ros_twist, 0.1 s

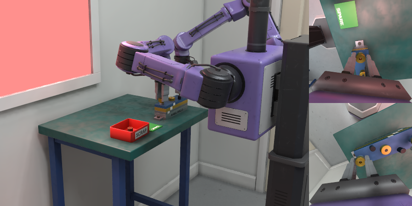R 468 -207 89, 0 0 -100, 17 99 0, 28. L 461 -51 90, 0 0 -100, 96 -28 0, 29. Base. Camera -454 1236 538, 57 -77 -29, -80 -60 1

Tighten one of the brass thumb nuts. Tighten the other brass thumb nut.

right_twist: {linear: {x: 0.000, y: 0.000, z: 0.000}, angular: {x: 0.00, y: 0.00, z: 0.00}}
right_gripper: {position: 0.000}
left_twist: {linear: {x: -0.001, y: -0.002, z: -0.005}, angular: {x: 0.00, y: 0.00, z: -2.18}}
left_gripper: {position: 0.000}
cmd_vel: {linear: {x: 0.000, y: 0.000}, angular: {z: 0.00}}
